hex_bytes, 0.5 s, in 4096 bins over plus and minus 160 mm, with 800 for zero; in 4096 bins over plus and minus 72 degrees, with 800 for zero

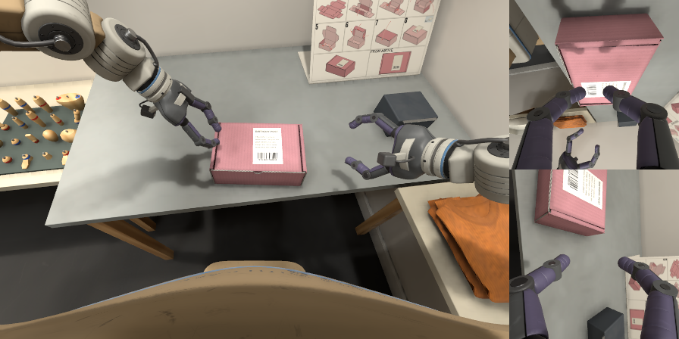R 210 394 290, -46 63 63, 1 -71 71, 60, tips 0 -38 146, 0 38 146. L -90 412 331, 53 85 0, 3 -2 100, 20, tips 0 19 146, 0 -18 146. Base. Head 0 60. Camera 565, 0 87 50, 100 0 0

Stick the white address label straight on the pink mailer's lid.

810800801800800800857800800800800800800B337E04A07FC7FD7ECD51800800800800800800800800800800800
